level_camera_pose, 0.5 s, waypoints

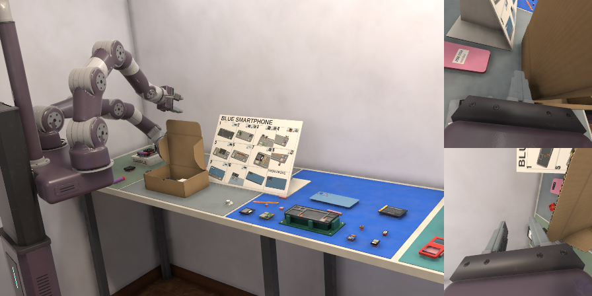R -220 377 2012, 47 46 76, -11 88 -46, 46. L -251 650 2041, 55 57 -61, -68 -12 -72, 0. Base. Camera 716, -3 28 96, 100 10 0
R445594753547546576489588454046 L437663760555557439432488428000 B500500500

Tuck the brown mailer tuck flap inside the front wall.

R439596761554554565467584458046
